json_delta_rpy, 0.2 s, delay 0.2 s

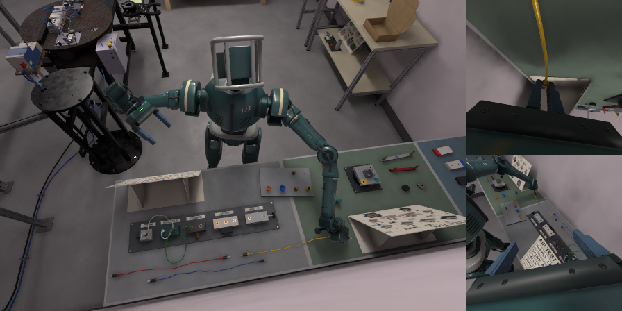R 331 -261 1361, 35 74 -58, 93 -19 32, 110. L 551 628 922, 11 70 -70, -99 15 -1, 12. Base. Camera 806 56 2099, -48 -3 -88, -11 99 3

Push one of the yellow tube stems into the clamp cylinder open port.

{"left": {"position": {"x": -5.4, "y": -36.0, "z": 12.4}, "rotation": {"roll": -7.4, "pitch": -5.8, "yaw": 3.0}, "grip": 0.00}}
